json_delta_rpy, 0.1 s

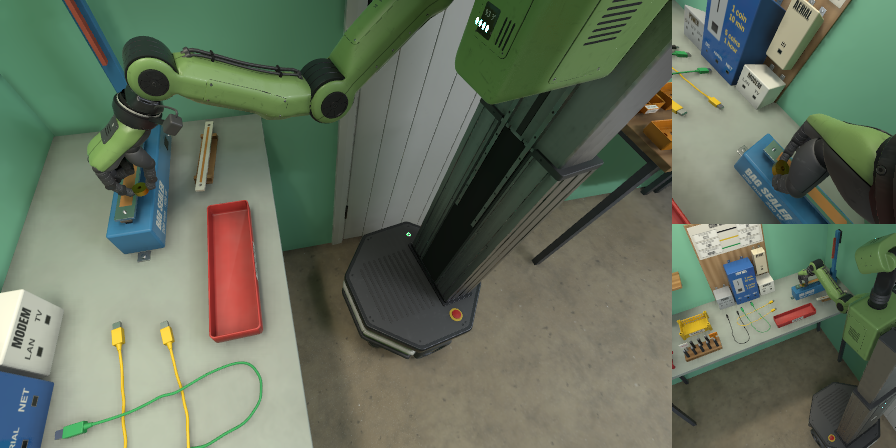R 692 -122 945, 1 -2 -100, 99 12 0, 10, tips 15 29 124, 16 63 125, 6 45 63, -10 42 56. Base. Camera 514 355 1419, -23 -50 -84, -93 36 4

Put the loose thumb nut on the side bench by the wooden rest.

{"arm": {"position": {"x": -19.2, "y": -6.9, "z": -0.8}, "rotation": {"roll": 0.3, "pitch": 0.0, "yaw": -1.0}, "grip": 0.00}}
